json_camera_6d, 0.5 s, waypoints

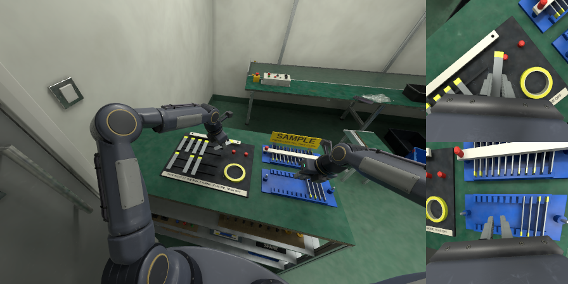R 356 142 644, -17 46 87, 97 22 7, 15. L 47 12 771, 30 53 80, 51 62 -60, 19. Base. Camera 636, 0 -72 -70
{"right": {"position": [0.356, 0.142, 0.644], "rotation": [0.164, -0.859, 0.485, 0.972, 0.225, 0.070], "gripper": 0.015}, "left": {"position": [0.047, 0.012, 0.771], "rotation": [0.809, -0.582, 0.084, 0.508, 0.619, -0.599], "gripper": 0.019}, "base": [0.000, 0.000, 0.000]}

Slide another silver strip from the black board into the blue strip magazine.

{"right": {"position": [0.273, 0.091, 0.667], "rotation": [0.061, -0.848, 0.527, 0.831, 0.336, 0.444], "gripper": 0.015}, "left": {"position": [0.116, 0.034, 0.745], "rotation": [0.758, -0.020, -0.652, -0.371, 0.808, -0.457], "gripper": 0.000}, "base": [0.000, 0.000, 0.000]}
